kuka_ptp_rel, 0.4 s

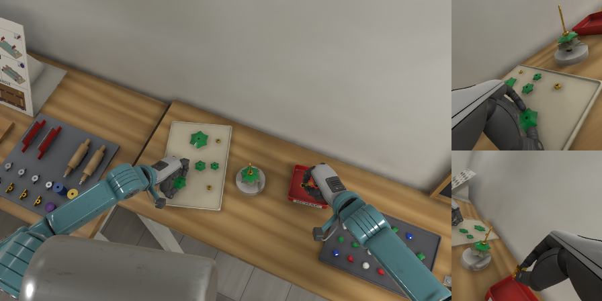R joints 67 51 -86 107 53 -21 34, 491 -92 1021, 11 41 -91, 75 56 34, 0, tips 15 38 124, 16 55 125, 6 45 63. L joints -2 39 -18 120 23 -60 38, 395 231 902, 1 -21 -98, -100 1 -1, 21, tips 17 -21 107, 17 -71 107, 6 -44 63. Torso joints 415. Base. Camera 68 -161 2038, 37 25 -89, 45 -89 -7

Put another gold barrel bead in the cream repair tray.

R: GRIP(0.6)
L: PTP_REL {A1 0.75, A2 0.49, A3 0.43, A4 1.84, A5 0.76, A6 -2.24, A7 0.54}
L: GRIP(23.7)
L: SET_index({index_x -0.1, index_y -1.1, index_z 0.2})
L: SET_middle({middle_x 0.0, middle_y 1.2, middle_z 9.0})
